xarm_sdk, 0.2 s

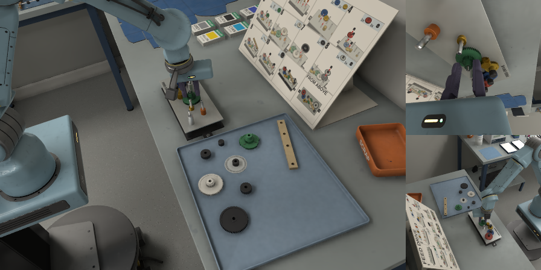R 532 -26 62, 5 8 -100, -94 34 -2, 23. Base. Camera 396 -674 589, 16 67 -73, 92 -36 -12
arm.set_servo_cartesian([532.0, -26.5, 61.8, -179.1, 5.2, -109.9])
arm.set_gripper_position(267)
base.move(0.0, 0.0, 0.0)

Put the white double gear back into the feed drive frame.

arm.set_servo_cartesian([531.9, -25.5, 64.3, -179.2, 5.2, -110.0])
base.move(-0.1, 0.0, 0.0)
